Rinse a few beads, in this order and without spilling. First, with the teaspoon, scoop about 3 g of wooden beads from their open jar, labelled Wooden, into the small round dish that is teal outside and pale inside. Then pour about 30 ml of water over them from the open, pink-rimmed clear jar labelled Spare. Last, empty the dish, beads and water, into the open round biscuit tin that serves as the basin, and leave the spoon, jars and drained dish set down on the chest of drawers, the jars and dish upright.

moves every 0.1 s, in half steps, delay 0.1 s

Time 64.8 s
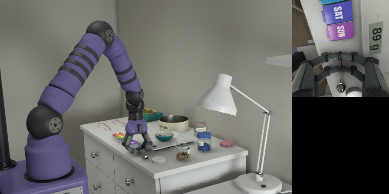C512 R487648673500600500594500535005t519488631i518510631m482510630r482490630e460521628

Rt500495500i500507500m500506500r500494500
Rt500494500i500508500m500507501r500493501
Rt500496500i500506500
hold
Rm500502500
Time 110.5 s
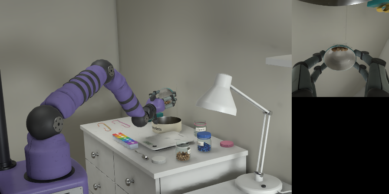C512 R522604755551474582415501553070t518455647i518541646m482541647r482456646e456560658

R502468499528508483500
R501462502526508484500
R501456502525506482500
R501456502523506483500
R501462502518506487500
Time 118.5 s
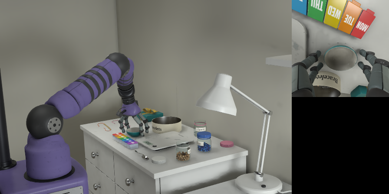C512 R483641733514597518421500561099t518442647i518558646m482557647r482443647e472551644

hold
hold
hold
hold
R496498501
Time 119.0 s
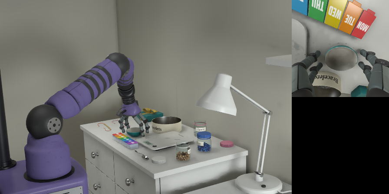C512 R483641733514597518421500561100t518442647i518558646m482558647r482442647e472551644

R495500504
hold
hold
hold
R499494498
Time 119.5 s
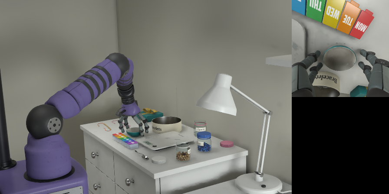C512 R482641733514597518421500561100t518442647i518558646m482558647r482442647e472551644

R499490496
R497472493
R493452488
R486432480t500497500i500503500m500503499r500497500
R489422472t501500500i500500501m500500499r500499500
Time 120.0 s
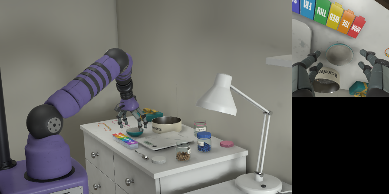C512 R480629730514597518421500561103t518440647i518559646m482559647r482441647e471544641

R491418465t500495500i500505500m500505500r500495500
R488416462t500499500i500501500m500501500r500499500e496446456
R489434470t500495500i500505500m500506500r500494500e497460465
R492458479r500496500e496474478
R495480491
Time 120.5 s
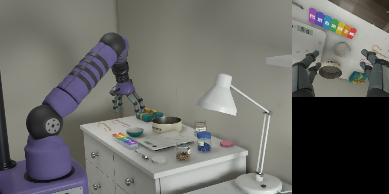C512 R477612722514597518421500561114t519435647i518565647m482565647r482435647e469530631

Rt500499500
R500500500
hold
R498500501
hold
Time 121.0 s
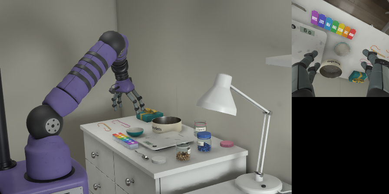C512 R477612722514597518421500561115t519434647i518565647m482565647r482435647e469530630

hold
hold
hold
R498500501
hold
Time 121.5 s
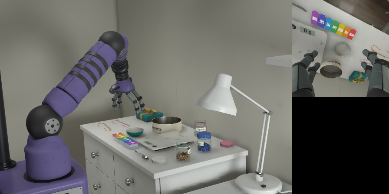C512 R477612722514597518421500561115t519434647i518565647m482565647r482435647e469530630

R498498501
hold
R500500500
hold
hold
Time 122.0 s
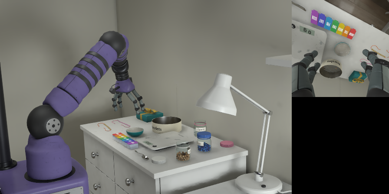C512 R477612722513597518421500561115t519434647i518565647m482565647r482435647e469530630

R499498498
R504500499
R504500499
R504500499
hold
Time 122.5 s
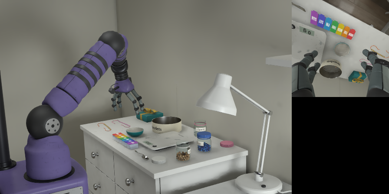C512 R477612722514597518421500561115t519434647i518565647m482565647r482435647e469530630

hold
hold
hold
hold
hold
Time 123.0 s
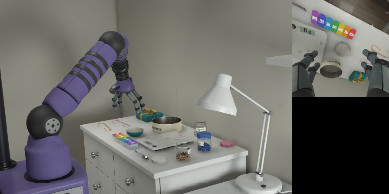C512 R478612722514597518421500561115t519434647i518565647m482565647r482435647e470530630

hold
hold
hold
R495498498
hold
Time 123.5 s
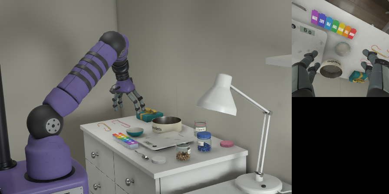C512 R477612722514597518421500561115t519434647i518565647m482565647r482435647e469530630

hold
hold
hold
hold
hold
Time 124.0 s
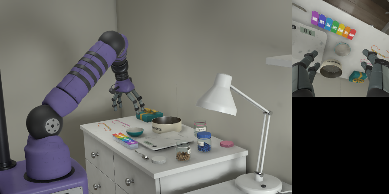C512 R477612722514597518421500561115t519434647i518565647m482565647r482435647e469530630

hold
hold
hold
hold
R499498503
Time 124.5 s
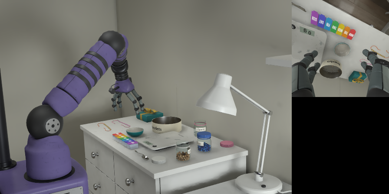C512 R477612722514597518421500561115t519434647i518565647m482565647r482435647e469530630

R501500502
R502500499
hold
hold
hold
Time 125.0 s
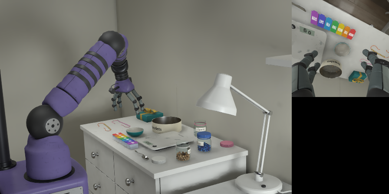C512 R477612722514597518421500561115t519434647i518565647m482565647r482435647e469530630

hold
R499500498
hold
R498498501
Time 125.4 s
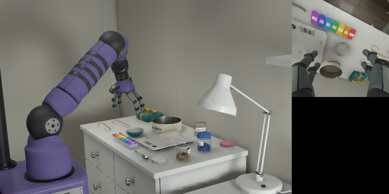C512 R477612722514597518421500561115t519434647i518565647m482565647r482435647e469530630

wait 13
R500500500
hold
hold
R501498497
hold
hold
hold
hold
hold
R496500501
hold
hold
hold
R500498500
R499498498
hold
R500500500
R499500503
hold
hold
hold
hold
hold
hold
hold
R499498498
hold
hold
hold
hold
hold
hold
hold
R501500497
R500500500
R500498500
done
